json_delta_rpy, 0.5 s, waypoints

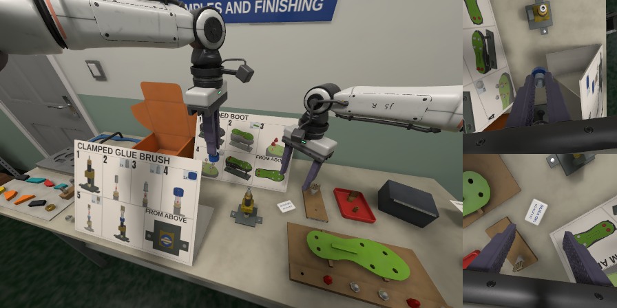R 542 -150 143, 0 1 -100, 73 68 0, 77. L 509 107 266, 0 1 -100, -99 16 0, 17. Base. Camera 156 11 511, 80 10 -60, 13 -99 0

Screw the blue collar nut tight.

{"right": {"position": {"x": 54.2, "y": -106.4, "z": -35.8}, "rotation": {"roll": -0.3, "pitch": -0.2, "yaw": 37.0}}, "left": {"position": {"x": -38.2, "y": -102.2, "z": -5.8}, "rotation": {"roll": -0.4, "pitch": 0.0, "yaw": 0.0}, "grip": 0.00}, "base": {"forward": -0.1, "left": 0.0, "turn_left": 0.0}}
